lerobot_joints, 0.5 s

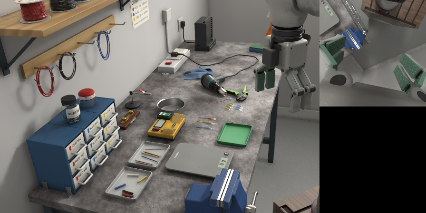R joints -8 -23 101 0 102 8, 496 -118 1326, 0 0 -100, 0 100 0, 112. Camera 1026 499 1737, -31 -83 -47, -92 39 -8
{"j1.pos": -8.0, "j2.pos": -23.5, "j3.pos": 101.4, "j4.pos": -0.1, "j5.pos": 102.1, "j6.pos": 8.3, "grip.pos": 100}

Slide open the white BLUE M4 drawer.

{"j1.pos": 7.7, "j2.pos": -17.8, "j3.pos": 103.1, "j4.pos": -1.0, "j5.pos": 91.6, "j6.pos": -0.8, "grip.pos": 73}
